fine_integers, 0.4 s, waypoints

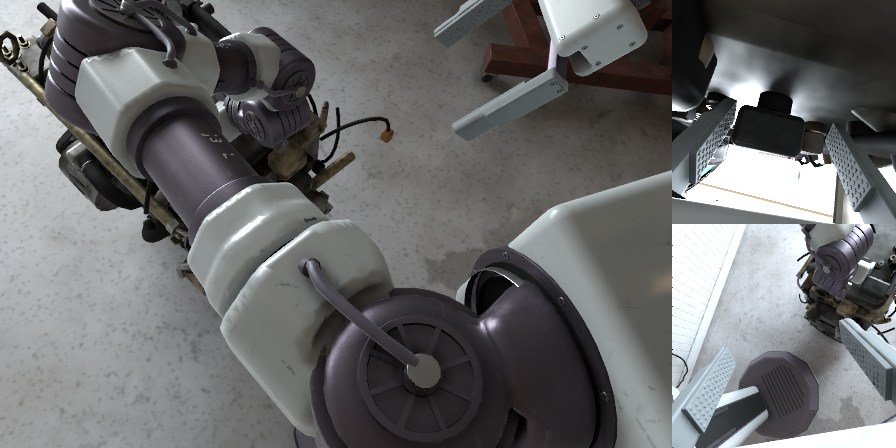R 318 37 1057, 12 61 -78, 96 -28 -8, 104. L 616 253 695, 66 34 -67, -46 89 0, 88. Camera 78 272 1416, 34 -20 -92, -32 -94 8
31832,3715,105711,-20997,-15355,-6645,10399,61645,25336,69511,-5513,22528,2450,8800

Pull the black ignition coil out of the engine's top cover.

31844,3726,105705,-20995,-15358,-6657,10400,61661,25338,69495,-5513,22531,2456,4861
